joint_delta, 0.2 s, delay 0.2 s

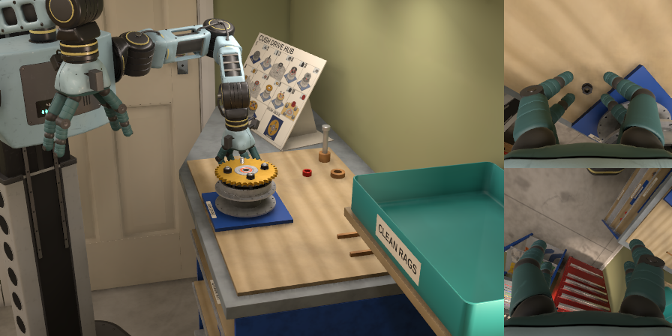R joints 132 17 -126 49 -47 102 114, 560 -191 372, 0 0 -100, 0 100 0, 112, tips 19 -66 131, 19 66 131, -19 66 131, -19 -66 131. L joints 67 94 -84 130 -102 80 49, 330 369 48, -1 7 -100, 98 18 0, 41, tips 19 29 131, 19 -28 131, -19 -28 131, -19 28 131. Torso joints 717. Base. Camera 1507 -717 785, -66 63 -41, 69 72 0

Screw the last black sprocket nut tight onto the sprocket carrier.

R500500500499500500500500 L488497490494486481491490t500495500i500505500m500505500r500496500 B500500500
